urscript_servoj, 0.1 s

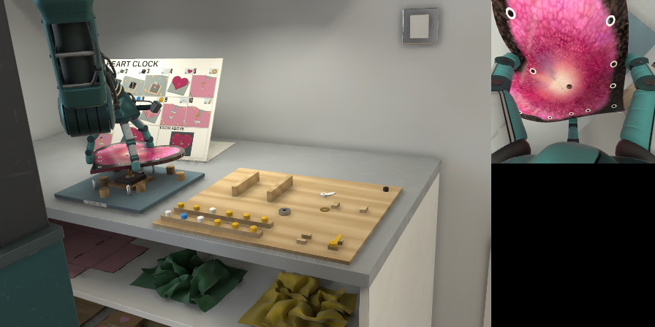R joints -49 19 88 -29 -78 -135, 415 307 941, 0 0 -100, -100 -4 0, 148, tips 0 -91 148, 76 44 149, -75 43 150. Torso joints 807. Base. Camera -411 -641 1314, 77 55 -32, 56 -82 -7
servoj([-0.8577, 0.3246, 1.5401, -0.5034, -1.3691, -2.3517])
rq_move(0)
set_thumb([0.000, -0.091, 0.148])
set_index([0.076, 0.044, 0.149])
set_middle([-0.075, 0.043, 0.150])
set_torso([0.807])
set_base([0.000, 0.000, 0.0000])

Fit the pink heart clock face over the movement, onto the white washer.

servoj([-0.8596, 0.3230, 1.5396, -0.5040, -1.3669, -2.3489])
rq_move(6)
set_thumb([0.000, -0.069, 0.154])
set_index([0.057, 0.026, 0.155])
set_middle([-0.056, 0.025, 0.155])
set_base([0.000, 0.000, 0.0001])
